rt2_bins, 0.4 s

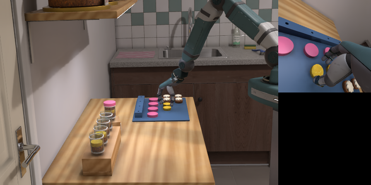R 296 -515 47, 0 0 -100, 39 -92 0, 49, tips 15 15 124, 21 78 125, 4 79 125. Base. Camera 1238 1236 643, -40 -88 -26, -91 42 -3

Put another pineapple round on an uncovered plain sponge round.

0 128 128 121 128 128 128 125 128 128 128 128 128 128 128 128 128 128 128 128
